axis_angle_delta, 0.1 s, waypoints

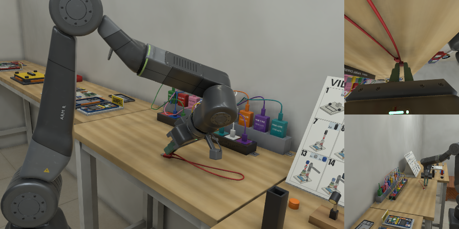R 409 -96 39, -2 70 -72, -100 -4 -1, 11. Base. Camera -130 -672 385, 65 70 -29, 74 -67 4

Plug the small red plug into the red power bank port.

position: 2.5 2.4 2.7; rotation: -0.65 -0.51 0.56 15.0; gripper: 0.0
base: 0.0 0.0 0.0
